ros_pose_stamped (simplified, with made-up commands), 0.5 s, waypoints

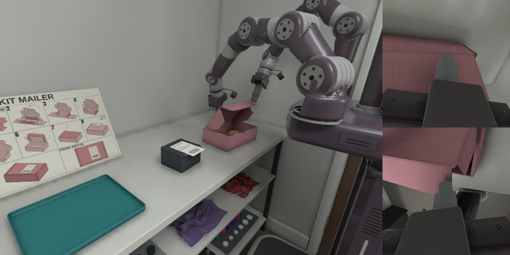R 368 -170 212, 8 42 -90, 2 -91 -42, 0. L 510 -96 123, 2 -44 -90, -10 -90 43, 0. Base. Camera -2 849 423, 56 -76 -34, -80 -60 4
right_pose: {position: {x: 0.3681, y: -0.1703, z: 0.2118}, orientation: {x: -0.976, y: -0.003, z: -0.042, w: 0.214}}
right_gripper: {position: 0.0000}
left_pose: {position: {x: 0.5099, y: -0.0957, z: 0.1234}, orientation: {x: 0.973, y: -0.047, z: 0.020, w: 0.224}}
left_gripper: {position: 0.0000}
base: {forward: 0.0000, left: 0.0000, turn_left: 0.000}

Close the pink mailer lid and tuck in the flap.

right_pose: {position: {x: 0.3527, y: -0.1230, z: 0.1688}, orientation: {x: -0.974, y: -0.020, z: -0.037, w: 0.222}}
left_pose: {position: {x: 0.5109, y: -0.0955, z: 0.1228}, orientation: {x: 0.973, y: -0.047, z: 0.021, w: 0.224}}
